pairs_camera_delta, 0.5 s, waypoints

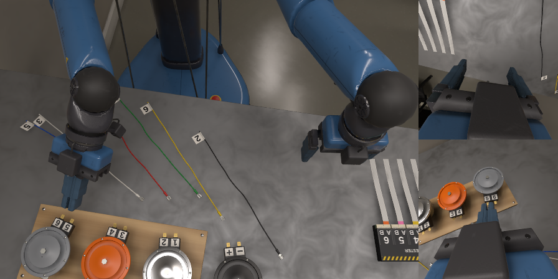R -257 115 694, -30 89 35, -92 -37 14, 4. L 234 27 698, 0 36 93, -100 -3 1, 94. Camera 775, 0 -36 -93

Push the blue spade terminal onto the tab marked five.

R: position x=+0 y=+16 z=+19 rotation rx=+0.0 ry=+0.0 rz=-0.1 grip=+1 | L: position x=+0 y=+0 z=+0
